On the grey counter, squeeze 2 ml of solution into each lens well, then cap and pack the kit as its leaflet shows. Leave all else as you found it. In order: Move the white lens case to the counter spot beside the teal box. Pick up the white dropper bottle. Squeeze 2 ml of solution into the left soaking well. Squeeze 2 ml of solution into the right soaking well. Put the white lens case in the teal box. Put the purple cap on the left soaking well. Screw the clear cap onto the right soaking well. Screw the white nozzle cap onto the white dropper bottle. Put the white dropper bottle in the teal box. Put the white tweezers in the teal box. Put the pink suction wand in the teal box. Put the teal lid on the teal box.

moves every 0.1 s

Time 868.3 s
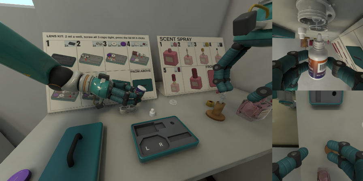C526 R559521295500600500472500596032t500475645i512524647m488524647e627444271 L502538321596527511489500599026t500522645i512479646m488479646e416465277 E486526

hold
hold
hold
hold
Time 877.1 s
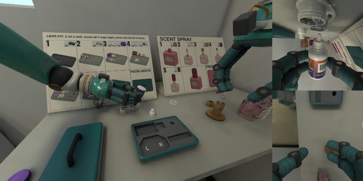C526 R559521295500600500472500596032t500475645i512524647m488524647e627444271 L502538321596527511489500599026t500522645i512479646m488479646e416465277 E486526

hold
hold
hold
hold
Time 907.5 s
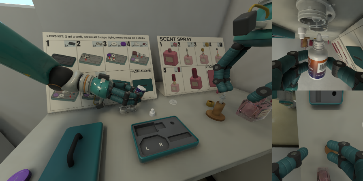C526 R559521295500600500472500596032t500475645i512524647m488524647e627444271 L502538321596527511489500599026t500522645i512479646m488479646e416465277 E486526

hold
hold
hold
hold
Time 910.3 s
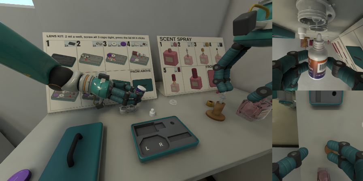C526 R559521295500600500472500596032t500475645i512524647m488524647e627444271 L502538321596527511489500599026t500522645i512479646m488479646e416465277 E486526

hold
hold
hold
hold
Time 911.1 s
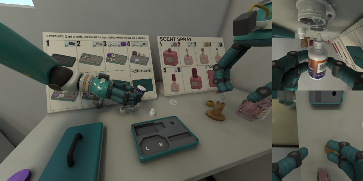C526 R559521295500600500472500596032t500475645i512524647m488524647e627444271 L502538321596527511489500599026t500522645i512479646m488479646e416465277 E486526

hold
hold
hold
hold
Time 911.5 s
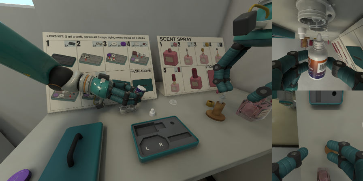C526 R559521295500600500472500596032t500475645i512524647m488524647e627444271 L502538321596527511489500599026t500522645i512479646m488479646e416465277 E486526

hold
hold
hold
hold
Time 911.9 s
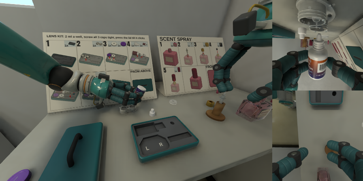C526 R559521295500600500472500596032t500475645i512524647m488524647e627444271 L502538321596527511489500599026t500522645i512479646m488479646e416465277 E486526

hold
hold
hold
hold
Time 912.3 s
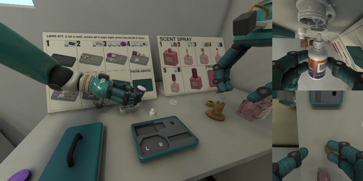C526 R559521295500600500472500596032t500475645i512524647m488524647e627444271 L502538321596527511489500599026t500522645i512479646m488479646e416465277 E486526

hold
hold
hold
hold
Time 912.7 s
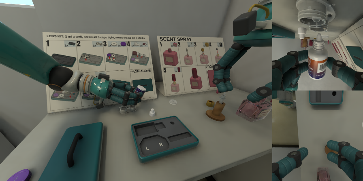C526 R559521295500600500472500596032t500475645i512524647m488524647e627444271 L502538321596527511489500599026t500522645i512479646m488479646e416465277 E486526

hold
hold
hold
hold
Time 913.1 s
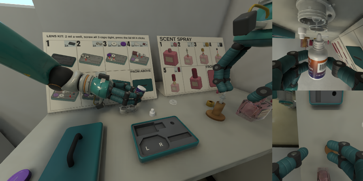C526 R559521295500600500472500596032t500475645i512524647m488524647e627444271 L502538321596527511489500599026t500522645i512479646m488479646e416465277 E486526

hold
hold
hold
hold
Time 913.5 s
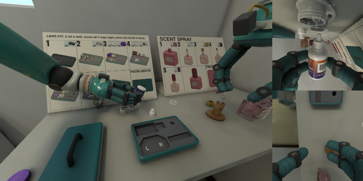C526 R559521295500600500472500596032t500475645i512524647m488524647e627444271 L502538321596527511489500599026t500522645i512479646m488479646e416465277 E486526

hold
hold
hold
Lt500488496i500511496
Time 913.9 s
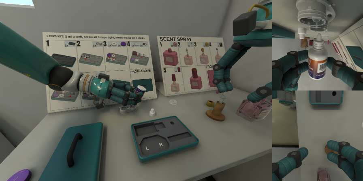C526 R559521295500600500472500596032t500475645i512524647m488524647e627444271 L502538321596527511489500599026t500522645i512479646m488479646e416465277 E486526

hold
hold
hold
hold
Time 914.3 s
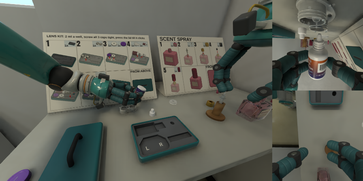C526 R559521295500600500472500596032t500475645i512524647m488524647e627444271 L502538321596527511489500599026t500522645i512479646m488479646e416465277 E486526

hold
hold
hold
hold
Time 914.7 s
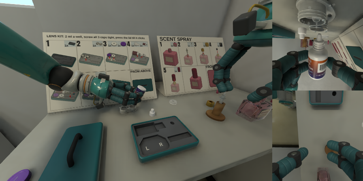C526 R559521295500600500472500596032t500475645i512524647m488524647e627444271 L502538321596527511489500599026t500522645i512479646m488479646e416465277 E486526

hold
hold
hold
hold
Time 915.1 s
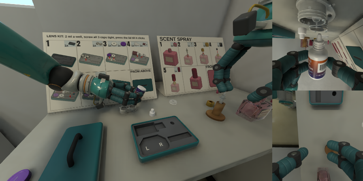C526 R559521295500600500472500596032t500475645i512524647m488524647e627444271 L502538321596527511489500599026t500522645i512479646m488479646e416465277 E486526

hold
hold
hold
hold
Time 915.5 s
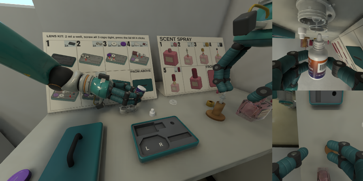C526 R559521295500600500472500596032t500475645i512524647m488524647e627444271 L502538321596527511489500599026t500522645i512479646m488479646e416465277 E486526

hold
hold
hold
hold
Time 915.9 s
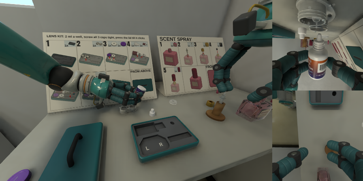C526 R559521295500600500472500596032t500475645i512524647m488524647e627444271 L502538321596527511489500599026t500522645i512479646m488479646e416465277 E486526

hold
hold
hold
hold
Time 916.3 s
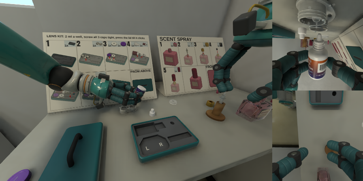C526 R559521295500600500472500596032t500475645i512524647m488524647e627444271 L502538321596527511489500599026t500522645i512479646m488479646e416465277 E486526

hold
hold
hold
hold
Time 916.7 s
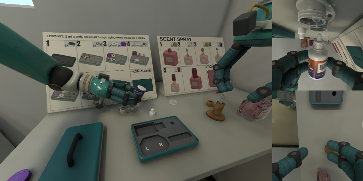C526 R559521295500600500472500596032t500475645i512524647m488524647e627444271 L502538321596527511489500599026t500522645i512479646m488479646e416465277 E486526

hold
hold
hold
hold
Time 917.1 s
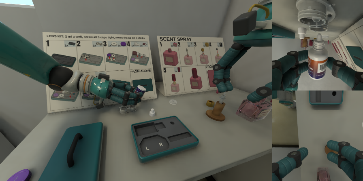C526 R559521295500600500472500596032t500475645i512524647m488524647e627444271 L502538321596527511489500599026t500522645i512479646m488479646e416465277 E486526

hold
hold
hold
hold
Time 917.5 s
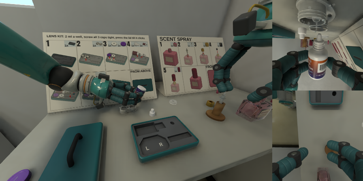C526 R559521295500600500472500596032t500475645i512524647m488524647e627444271 L502538321596527511489500599026t500522645i512479646m488479646e416465277 E486526

hold
hold
hold
hold
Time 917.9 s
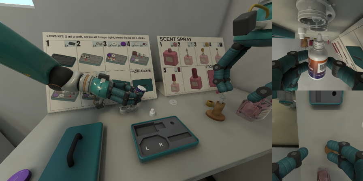C526 R559521295500600500472500596032t500475645i512524647m488524647e627444271 L502538321596527511489500599026t500522645i512479646m488479646e416465277 E486526

hold
hold
hold
hold
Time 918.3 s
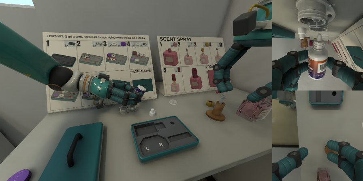C526 R559521295500600500472500596032t500475645i512524647m488524647e627444271 L502538321596527511489500599026t500522645i512479646m488479646e416465277 E486526

hold
hold
hold
hold
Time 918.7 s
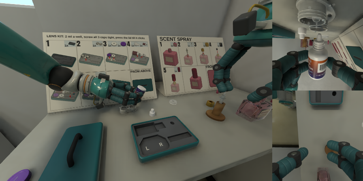C526 R559521295500600500472500596032t500475645i512524647m488524647e627444271 L502538321596527511489500599026t500522645i512479646m488479646e416465277 E486526

hold
hold
hold
hold
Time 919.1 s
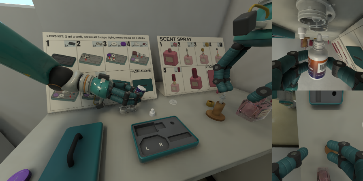C526 R559521295500600500472500596032t500475645i512524647m488524647e627444271 L502538321596527511489500599026t500522645i512479646m488479646e416465277 E486526

hold
hold
hold
hold
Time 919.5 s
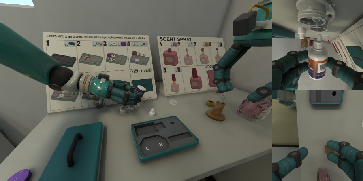C526 R559521295500600500472500596032t500475645i512524647m488524647e627444271 L502538321596527511489500599026t500522645i512479646m488479646e416465277 E486526

hold
hold
hold
hold
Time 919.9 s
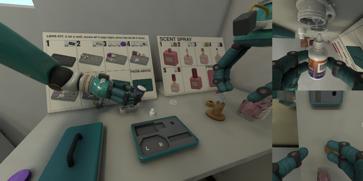C526 R559521295500600500472500596032t500475645i512524647m488524647e627444271 L502538321596527511489500599026t500522645i512479646m488479646e416465277 E486526

hold
hold
hold
hold
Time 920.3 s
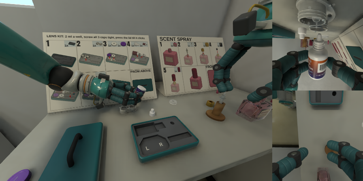C526 R559521295500600500472500596032t500475645i512524647m488524647e627444271 L502538321596527511489500599026t500522645i512479646m488479646e416465277 E486526

hold
hold
hold
hold
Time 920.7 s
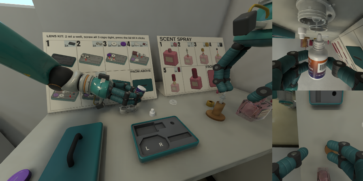C526 R559521295500600500472500596032t500475645i512524647m488524647e627444271 L502538321596527511489500599026t500522645i512479646m488479646e416465277 E486526

hold
Li500510497
hold
hold
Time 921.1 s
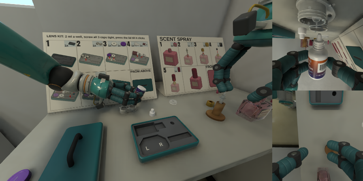C526 R559521295500600500472500596032t500475645i512524647m488524647e627444271 L502538321596527511489500599026t500522645i512479646m488479646e416465277 E486526

hold
hold
hold
hold
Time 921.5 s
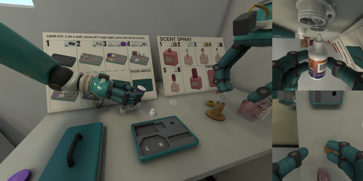C526 R559521295500600500472500596032t500475645i512524647m488524647e627444271 L502538321596527511489500599026t500522645i512479646m488479646e416465277 E486526

hold
hold
hold
hold
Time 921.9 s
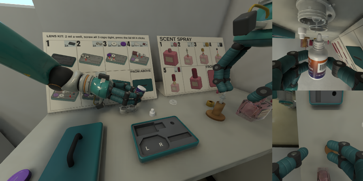C526 R559521295500600500472500596032t500475645i512524647m488524647e627444271 L502538321596527511489500599026t500522645i512479646m488479646e416465277 E486526

hold
hold
hold
hold
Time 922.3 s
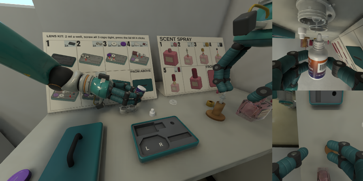C526 R559521295500600500472500596032t500475645i512524647m488524647e627444271 L502538321596527511489500599026t500522645i512479646m488479646e416465277 E486526

hold
hold
hold
hold
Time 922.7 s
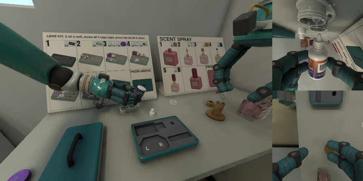C526 R559521295500600500472500596032t500475645i512524647m488524647e627444271 L502538321596527511489500599026t500522645i512479646m488479646e416465277 E486526

hold
hold
hold
hold
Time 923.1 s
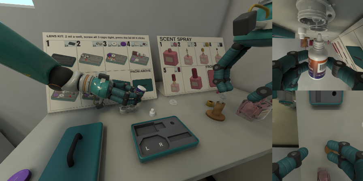C526 R559521295500600500472500596032t500475645i512524647m488524647e627444271 L502538321596527511489500599026t500522645i512479646m488479646e416465277 E486526

hold
hold
hold
hold
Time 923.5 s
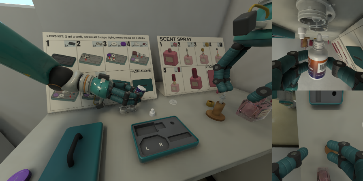C526 R559521295500600500472500596032t500475645i512524647m488524647e627444271 L502538321596527511489500599026t500522645i512479646m488479646e416465277 E486526

hold
hold
hold
hold
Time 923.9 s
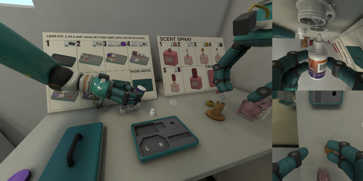C526 R559521295500600500472500596032t500475645i512524647m488524647e627444271 L502538321596527511489500599026t500522645i512479646m488479646e416465277 E486526

hold
hold
hold
hold
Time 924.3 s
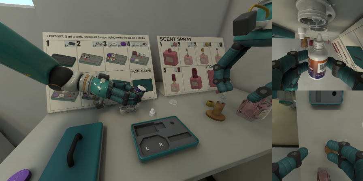C526 R559521295500600500472500596032t500475645i512524647m488524647e627444271 L502538321596527511489500599026t500522645i512479646m488479646e416465277 E486526

hold
hold
hold
hold
